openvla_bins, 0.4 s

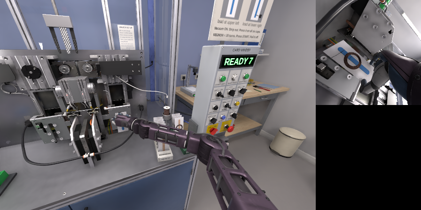R -202 60 613, -34 -41 85, -94 15 -31, 31, tips 12 10 94, 12 69 95, 5 38 53, -8 35 48, -18 35 43. Base. Head -20 26. Camera 498, 0 -90 -44

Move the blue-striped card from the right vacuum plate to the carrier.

177 127 72 128 128 128 51 128 128 128 128 128 128 128 128 128 128 128 128 128 128 128 128 128 128 128 128
